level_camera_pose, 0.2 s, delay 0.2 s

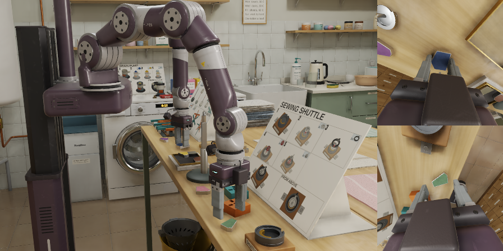R 94 412 893, -1 100 0, -79 0 -62, 65. L -37 437 1636, 0 100 0, 62 0 -79, 43. Base. Camera 461, 0 22 98, 100 2 0
R524603473499600500421500438065 L491609659500600500562500421043 B500500500

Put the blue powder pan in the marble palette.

L491596654500600500558500418033
